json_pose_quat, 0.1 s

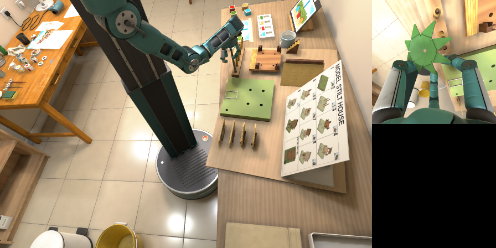R -79 438 135, -2 2 -100, 100 -4 -2, 32, tips 0 -22 153, 22 13 152, -22 13 152. Base. Camera 715 -32 975, -55 8 -83, 45 87 -20
{"arm": {"position": [-0.079, 0.438, 0.135], "rotation": [0.011, -0.720, -0.694, 0.000], "gripper": 0.032, "thumb": [0.000, -0.022, 0.153], "index": [0.022, 0.013, 0.152], "middle": [-0.022, 0.013, 0.152]}, "base": [0.000, 0.000, 0.000]}

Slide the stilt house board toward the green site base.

{"arm": {"position": [-0.073, 0.436, 0.134], "rotation": [0.005, -0.723, -0.691, -0.001], "gripper": 0.040, "thumb": [0.000, -0.031, 0.152], "index": [0.026, 0.015, 0.153], "middle": [-0.026, 0.015, 0.153]}}
